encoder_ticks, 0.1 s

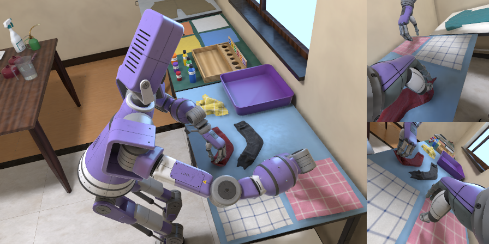R joints 93 25 -58 55 96 -83 -78, 585 -109 854, 0 0 -100, -17 99 0, 48, tips 15 15 124, 21 78 126, 4 79 125, -12 79 122. L joints 32 41 -38 138 30 -71 32, 335 49 812, -12 -21 -97, -86 50 -1, 4, tips 16 -39 123, 21 -56 125, 4 -58 124, -12 -55 121. Torso joints 405. Base. Camera 302 -881 1876, -6 75 -66, 99 -3 -13
3102,2329,1383,2675,3137,1100,1163,48,15,15,124,21,78,126,4,79,125,-12,79,122,2416,2513,1619,3622,2389,1245,2414,4,16,-39,123,21,-56,125,4,-58,124,-12,-55,121,405,0,0,2048

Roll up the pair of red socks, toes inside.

3102,2329,1383,2675,3137,1100,1163,48,15,15,124,21,78,126,4,79,125,-12,79,122,2407,2557,1671,3589,2522,1328,2392,4,16,-39,123,21,-56,125,4,-59,124,-12,-55,122,405,0,0,2048
